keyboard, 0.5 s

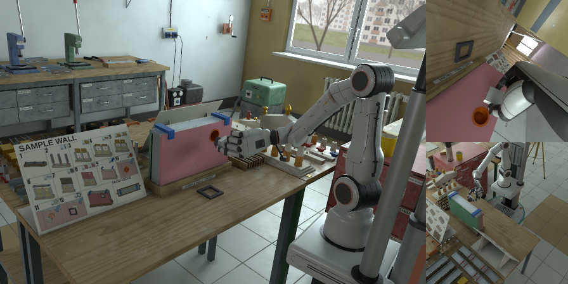R 99 558 1411, -78 17 61, -58 16 -80, 28, tips 21 33 176, 21 101 178, 9 64 89, -15 61 80, -31 59 73. Base. Camera 759, 3 36 93, 100 -9 0

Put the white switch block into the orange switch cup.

> a6 r1 w51 k10 e7 j2 x15
